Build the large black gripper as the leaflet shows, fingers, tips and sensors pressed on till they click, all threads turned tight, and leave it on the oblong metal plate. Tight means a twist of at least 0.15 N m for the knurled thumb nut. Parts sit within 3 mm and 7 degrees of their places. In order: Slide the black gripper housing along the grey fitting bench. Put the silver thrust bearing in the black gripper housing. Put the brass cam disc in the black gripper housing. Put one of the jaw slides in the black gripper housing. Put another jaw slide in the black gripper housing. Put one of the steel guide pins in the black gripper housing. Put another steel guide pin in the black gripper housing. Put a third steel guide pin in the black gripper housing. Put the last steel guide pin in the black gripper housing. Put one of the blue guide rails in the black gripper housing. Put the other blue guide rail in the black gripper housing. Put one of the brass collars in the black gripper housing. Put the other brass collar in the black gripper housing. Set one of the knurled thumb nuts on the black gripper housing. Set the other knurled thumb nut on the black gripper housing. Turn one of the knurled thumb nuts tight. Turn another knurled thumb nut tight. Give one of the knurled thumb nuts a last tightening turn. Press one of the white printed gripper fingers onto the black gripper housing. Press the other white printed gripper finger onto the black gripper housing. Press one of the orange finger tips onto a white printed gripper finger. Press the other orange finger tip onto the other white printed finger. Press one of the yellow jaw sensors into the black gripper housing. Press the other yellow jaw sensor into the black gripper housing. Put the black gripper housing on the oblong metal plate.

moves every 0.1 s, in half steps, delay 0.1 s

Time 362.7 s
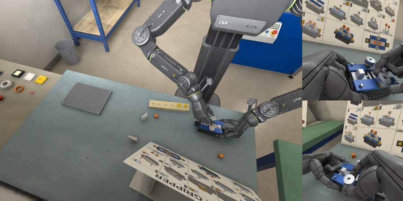C557 R564655328572568486481500402010t512524604i513557605m505537562r491534556l482533550e490615415 L572663319419553526531500595036t513494604i513428605m505463552r492464547l482464543e679610351

Ri500501500
Rt501505498i501493498
Rt502520493i504478492m500500498r500500498l500500498
Rt504532484i506466483m500500497
Rt505535480i507464479r500500497l501500498
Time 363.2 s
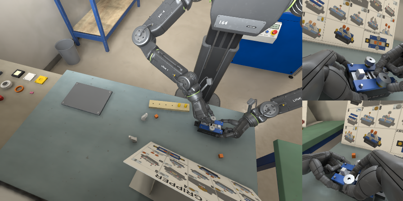C557 R564655328572568486481500402007t513526604i514554605m505537561r491534555l482533549e490615415 L572663319419553526531500595036t513494604i513428605m505463552r492464547l482464543e679610351

R502498504500502500500t505536480m500500497l501501498
R502498504500514500500r500500498
R502498506500530500500m500500497r500500498l500500498
R505498508500540500500r500500498l500500498
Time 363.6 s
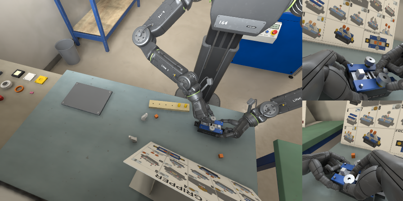C557 R564655328571568484477501403006t512527604i513554605m505537558r491534552l482534547e491619417 L572663319419553526531500595036t513494604i513428605m505463552r492464547l482464543e679610351

R505500508500546500500t506534481i507465480m500500497r500500498
R503500508498548500500
R502500506498550500500t508532483m500500498r500501498l500501498
R502500506498550500500e560556517
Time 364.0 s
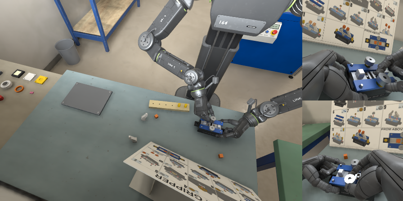C557 R565655328565568466453501412005t510529603i513555605m506537555r492534550l482534545e500629422 L572663319419553526531500595036t513494604i513428605m505463552r492464547l482464543e679610351

R502500506500548500500t509531484i507465480m500501498r500501498
R500500504500534500500 Lt502485499
R500500504500520500500
Rt509530484i506466481r500501499l500501499
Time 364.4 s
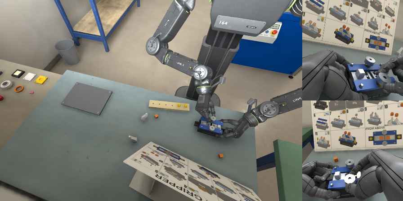C557 R565655328555568452434501425005t509529603i513555605m506538553r492535548l482535544e507635424 L572663319419553526531500595036t513494604i513428605m505463552r492464547l482464543e679610350

R498500502
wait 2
Rt505516494i502481493
Rt500501500i499500500
Rt500499500i500501500
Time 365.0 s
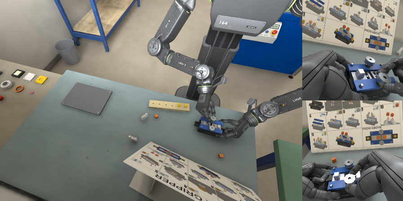C557 R565655328554568451433501426006t509528603i514555605m506538552r492536547l482536543e507636424 L572663319419553526531500595036t513494604i513428605m505463552r492464547l482464543e679610350

Rt500499500i500502500
Rt500499500i500501500
Rt500498500i500502500
Rt500497500i500503500
Ri500502500
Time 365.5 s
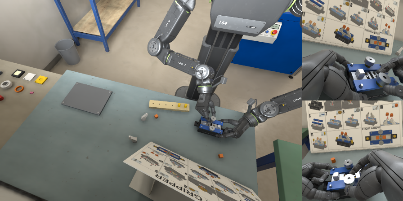C557 R565655328554568451432501426011t509525603i514559606m506538552r492536547l482536543e508636424 L572663319419553526531500595036t513494604i513428605m505463552r492464547l482464543e679610350

Rt501497500i500499500m500500502r500499501l500499501
Rt502497501m500499505r500500503l500498502
Rt503497501i499499500r500499503l501498505
Rm500500505r500498504l500499503
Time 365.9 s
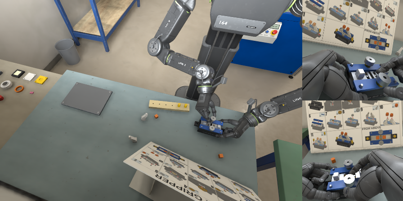C557 R565655328554568451432501426015t511520604i514559606m506537557r492535550l482534545e508636424 L572663319419553526531500595036t513494604i513428605m505463552r492464547l482464543e679610350

Rm500500505r500499505l500500502
Rl500500501
Rm500499503l500500501
Rm500500501r500500502l500500501
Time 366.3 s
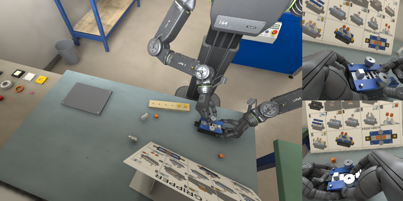C557 R565655328554568451432501426015t512520604i513559606m506536562r492534554l482533548e508636424 L572663319419553526531500595036t513494604i513428605m505463552r492464547l482464543e679610350

R498496502m500500501l500500501 Lt501489500i501511500
R488482503502496504500l500500501 Lt500496500i500504500
R470466504507490509500l501499502 Lt500501500i500499500
R438464507511484515500 L508494499t500501500i500499500
R408472507516478521500e413426497 L516488497t500502500i500498500
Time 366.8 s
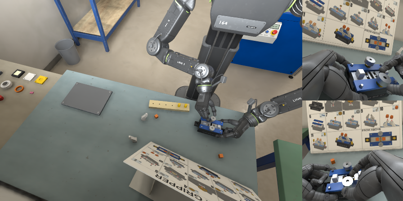C557 R562652328553571454435500424015t512520604i513559606m506537562r492534556l482533549e503632423 L572662319419553526531500595038t512495604i513427605m505463552r492464547l482464543e679610350

R386480509518474525500 L522484494t500502500i500498500
R374486510520474526500 L520482494498502498500t500506500i500495500m500500502r500501501l500501501
R371488512518474527500 L514480497493508491500i500495500m500500505l500500502
R371490512518472527500 L506478500489516483500m500501507r500502505l500501503
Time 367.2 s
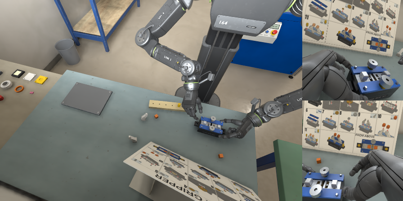C557 R543649330548582469446500416015t512520604i513559606m506537562r492534556l482532550e487617425 L575660318420554526531500595044t512499604i513423606m505463553r492464547l482465543e681606350

R371492512516472529500 L502474500484520477500t500501500m500501506r500501504l501502505
R370494510514472529500 L502470498482522473500m500500505
R371496512512474529500 L506468498480522472500t500499500m500500503r500500502l500501502
R371498512512474531500 L510466495478524472500l500500501
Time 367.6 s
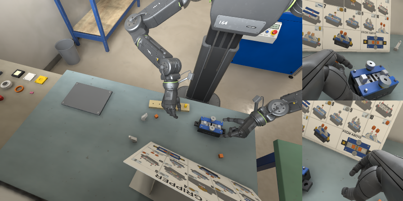C557 R520649332537592484461500408015t512520604i513559606m506537562r492534556l482532550e478605429 L575656317431566529542504591047t512502604i513421606m505464561r492466552l482467548e678591342

R373500512510474531500 L515464493478524474500m500500501r500500502l500500501
R381502511510474531500e481456510 L521462490476524476500
R397504512509474531500 L529462486476524476500r500500502l500500501
R415504511507472534500 L535464483474524476500
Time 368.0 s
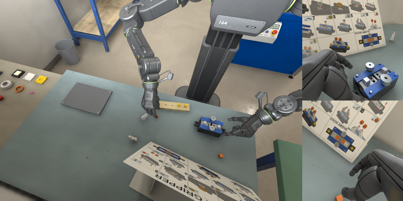C557 R498649334522597495475500403015t512520604i513559606m506537562r492534556l482532550e475597432 L578651316445579528554509583046t512501604i513421606m505464562r492466554l482467549e675575338

R438506507507472534500 L539468481474524478500
R456508505505474532500 L543472481474524480500r500500501
R476506504502482522500 L541478481472524480500
R490504503501490512500 L537484483470524480500
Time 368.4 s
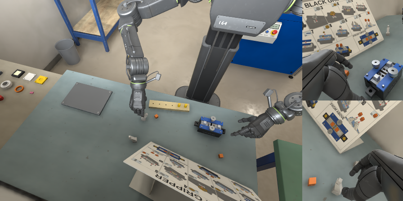C557 R487651335504600500491500400015t512520604i513559606m506537562r492534556l482532550e474595432 L585646312459589521567513573046t512501604i513421606m505463562r492466555l482467550e675564338

L531488486471522482500
L527492490471522484500
L523494492471522486500
L520496494469524486500
